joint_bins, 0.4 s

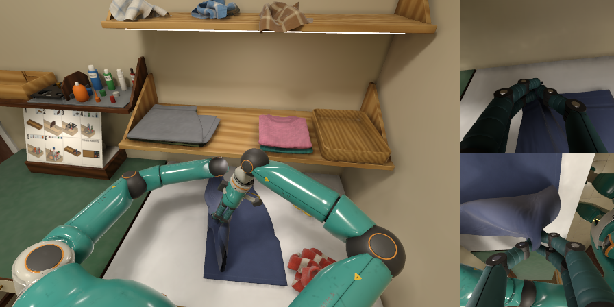R joints 127 62 -74 107 -56 75 56, 429 -17 1021, -13 40 -91, -96 -29 1, 0, tips 0 -10 146, 12 7 146, -12 3 147. L joints 103 38 -65 71 -149 87 -24, 754 158 900, 67 37 -64, 29 -93 -24, 0, tips 0 6 145, 12 -3 147, -12 -7 146. Torso joints 385. Base. Camera 26 -250 1601, 72 34 -60, 42 -91 -1

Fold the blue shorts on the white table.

118 154 120 130 126 135 99 0 128 128 128 128 128 128 128 128 128 139 113 113 105 134 121 131 0 128 128 128 128 128 128 128 128 128 128 128 128 128
